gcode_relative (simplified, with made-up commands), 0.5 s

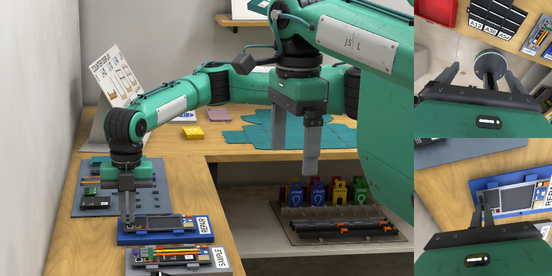R 620 -286 45, -1 0 -100, -99 16 1, 7. L 449 203 333, 0 0 -100, 0 -100 0, 110. Camera 845 1102 649, -27 -92 -29, -96 27 1

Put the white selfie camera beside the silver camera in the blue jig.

T1 G91 G1 X0.9 Y0.1 Z-4.4 A0.0 B0.0 C0.0 S4.3
T2 G91 G1 X0.0 Y0.1 Z0.0
